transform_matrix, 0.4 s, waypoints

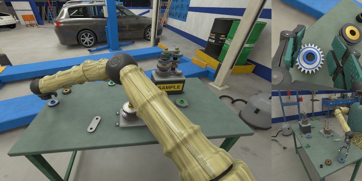R 899 432 84, 67 31 -67, 41 -91 0, 51. Base. Head -11 35. Camera 136 -17 585, 80 -16 -58, -20 -98 0
matrix: 0.615 0.412 0.672 0.899 0.275 -0.911 0.307 0.432 0.739 -0.004 -0.674 0.084; gripper: 0.051
base: 0.000 0.000 0.000
head: -0.198 0.615

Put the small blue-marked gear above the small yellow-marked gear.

matrix: 0.615 0.412 0.672 0.899 0.275 -0.911 0.307 0.433 0.739 -0.004 -0.674 0.047
